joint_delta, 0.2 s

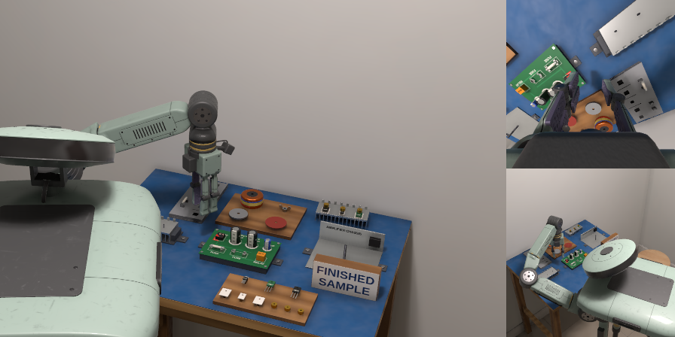R joints -14 110 65 98 65 110 -35, 569 -289 99, -1 -1 -100, 85 52 -1, 40. Torso joints 453. Base. Camera -1176 -224 1157, 87 -9 -48, -8 -100 4

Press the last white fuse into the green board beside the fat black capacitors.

R473493532445537493827500 B500500500
